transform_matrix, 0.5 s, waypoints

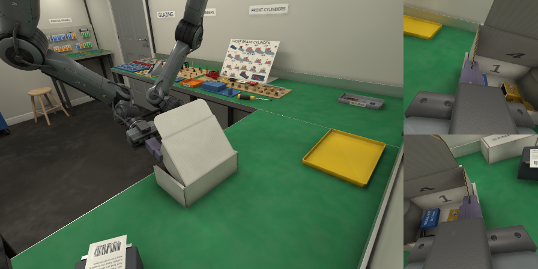R 138 -138 127, 94 -7 -33, -8 -100 -3, 2. L 147 65 117, 98 -1 -18, 0 -100 3, 2. Base. Camera 611 -412 498, -63 59 -50, 71 70 -6
right matrix: 0.329 -0.079 0.941 0.138 -0.053 -0.996 -0.065 -0.138 0.943 -0.029 -0.332 0.127; gripper: 0.002
left matrix: 0.182 -0.003 0.983 0.147 0.033 -0.999 -0.009 0.065 0.983 0.034 -0.181 0.117; gripper: 0.002
base: 0.000 0.000 0.000

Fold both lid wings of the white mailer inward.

right matrix: 0.341 -0.078 0.937 0.138 -0.059 -0.996 -0.062 -0.137 0.938 -0.034 -0.345 0.127; gripper: 0.022
left matrix: 0.175 -0.001 0.985 0.148 0.030 -1.000 -0.007 0.065 0.984 0.030 -0.175 0.117; gripper: 0.000
